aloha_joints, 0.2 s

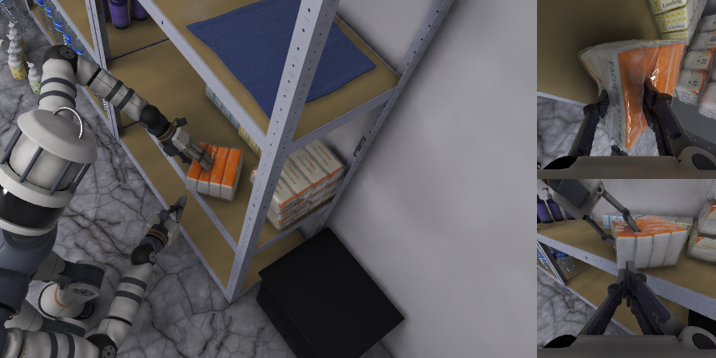R joints 78 -6 92 80 7 17 36, 351 321 50, 22 94 -27, 97 -23 0, 0. L joints 114 113 70 121 -111 -16 -80, 378 463 66, 70 -9 -71, 70 -9 71, 50. Torso joints 214. Camera 509 -371 1377, 6 53 -84, 98 14 16
[1.982, 1.979, 1.228, 2.116, -1.934, -0.276, -1.397, 0.41, 1.358, -0.106, 1.597, 1.401, 0.122, 0.291, 0.625, 0.00, 0.214]

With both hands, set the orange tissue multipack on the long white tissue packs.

[1.983, 1.973, 1.225, 2.113, -1.936, -0.278, -1.395, 0.38, 1.366, -0.152, 1.593, 1.329, 0.130, 0.266, 0.626, 0.00, 0.214]
